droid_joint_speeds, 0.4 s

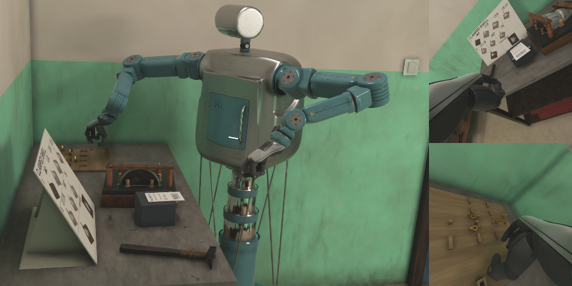R joints 73 75 -94 114 44 -93 131, 383 -477 917, 0 -1 -100, 9 -100 1, 19, tips 17 23 107, 17 70 107, 6 43 74. L joints 33 97 -49 131 61 -37 33, 379 359 988, 0 0 -100, -95 30 0, 0, tips 33 -78 95, 29 -110 121, 5 -40 64. Torso joints 357. Base. Camera 1661 1331 1535, -72 -65 -26, -68 73 6

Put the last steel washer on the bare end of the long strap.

[-0.16, 0.21, 0.04, -0.32, 0.21, 0.14, 0.23, 0.80, 0.000, 0.000, 0.000, 0.000, 0.000, 0.000, 0.000, 0.000, 0.000, 0.00, 0.00, 0.00, 0.00, 0.00, 0.00, 0.00, 1.00, 0.000, 0.000, 0.000, 0.000, 0.000, 0.000, 0.000, 0.000, 0.000, 0.000, 0.000, 0.000, 0.000]
